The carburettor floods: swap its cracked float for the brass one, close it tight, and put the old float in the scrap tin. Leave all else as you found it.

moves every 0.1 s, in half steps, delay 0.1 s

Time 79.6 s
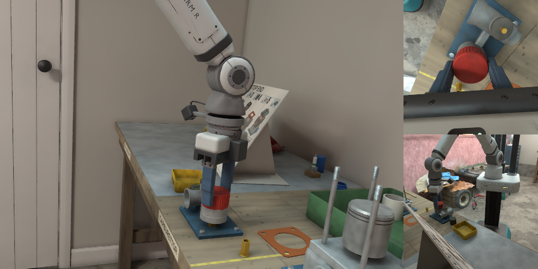C513 R514567404500600500566500575051e449446381

R498498501500560500490
R499498503500558500490
R498498501500540500490
R500498500
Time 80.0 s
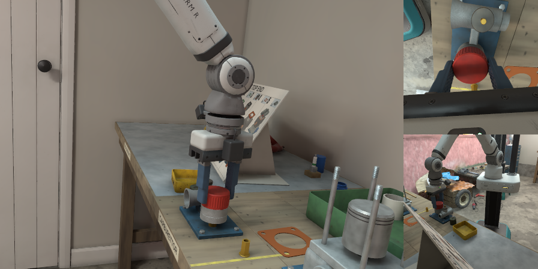C513 R514567404500600500587500549052e448446381

hold
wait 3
R500498500500504500515
hold
hold
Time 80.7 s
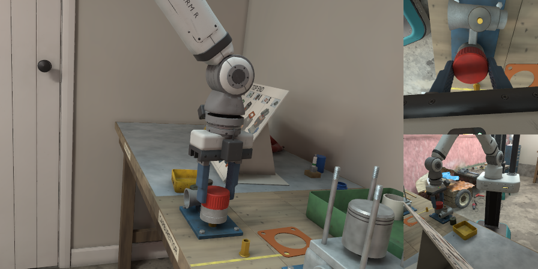C513 R514567404500600500588500548056e448446381

R500500500
hold
hold
R500490500
R500474500
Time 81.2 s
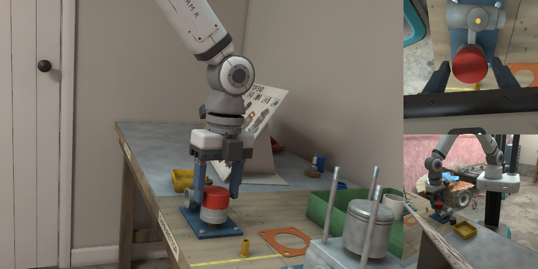C513 R514567404500600500589500546066e448446381

R498456504500502500490
R495446515500504500500
R489450537500504500500
R485464565500504500500
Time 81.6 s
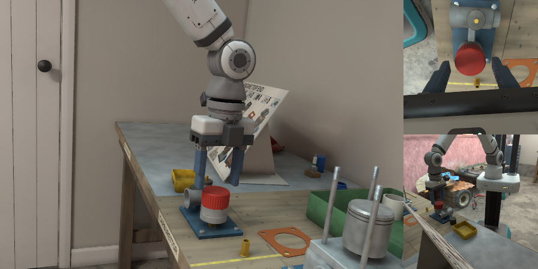C513 R513558406500600500589500545057e444441382

R478482585500504500500
R475496596500506500500
R473512592
R477532583500504500500
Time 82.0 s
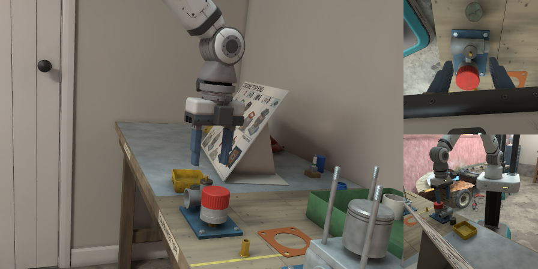C513 R509554424500600500591500542056e441443391

R484548563500504500500
R490554538500506500500
R494548517
R498534508502504499500
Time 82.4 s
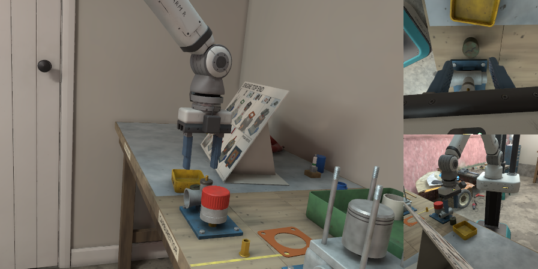C513 R506564436500600499592500538056e444449398

R499520503
R500508500500502500500
hold
hold
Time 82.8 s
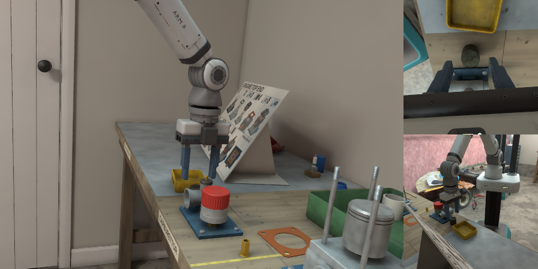C513 R506568436500600500593500537056e444450398

R499512498
R499524498
R499530498
R500526500
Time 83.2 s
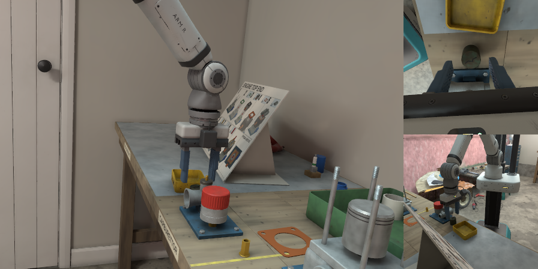C513 R505572436500600500593500537056e446452399

R500518500
R500512500
R500506500
hold
